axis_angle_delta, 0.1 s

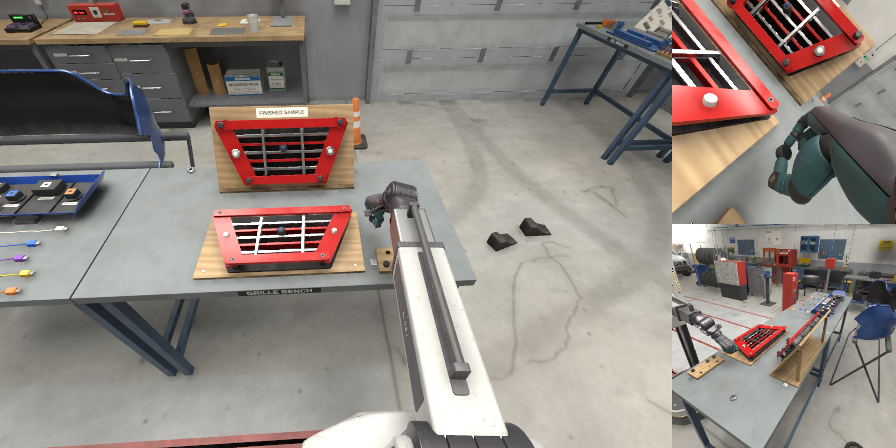R 728 5 73, 0 -1 -100, 96 27 0, 2, tips 18 31 104, 18 64 104, 7 32 73, -8 29 66, -17 31 58. Base. Head -3 47. Camera 34 167 803, 68 -4 -73, -5 -100 0

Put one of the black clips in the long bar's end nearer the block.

position: 4.4 4.3 0.9; rotation: -0.01 -0.07 -1.00 8.0; gripper: 0.0; thumb: 0.0 0.4 -0.2; index: 0.0 -0.5 -0.2; middle: 0.0 0.0 0.0; ring: 0.0 0.0 -0.2; little: 0.1 0.0 0.1
base: 0.0 0.0 0.0
